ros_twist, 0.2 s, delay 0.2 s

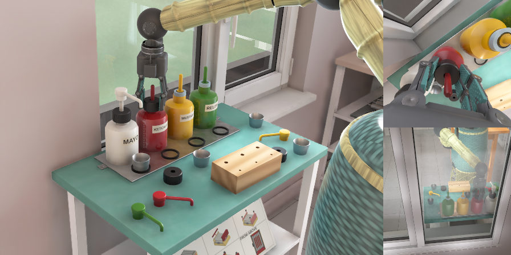R 839 60 151, 1 0 -100, -63 -78 0, 48. Camera -298 719 751, 72 -51 -46, -56 -83 5

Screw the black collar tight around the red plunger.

twist: {linear: {x: 0.002, y: -0.002, z: 0.005}, angular: {x: -0.01, y: 0.01, z: 1.01}}
gripper: {position: 0.064}
